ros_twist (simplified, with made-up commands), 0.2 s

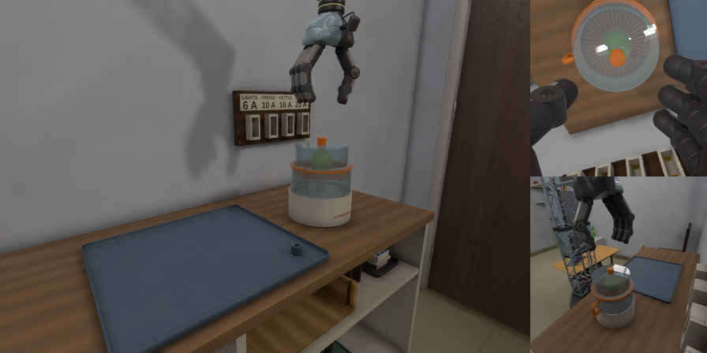R 631 -493 1121, 2 4 -100, 42 91 5, 76, tips 0 -51 176, 30 48 178, 0 49 178, -30 49 178. Camera 192 85 1100, 73 -63 -25, -66 -75 -1

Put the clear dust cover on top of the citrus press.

finished: true
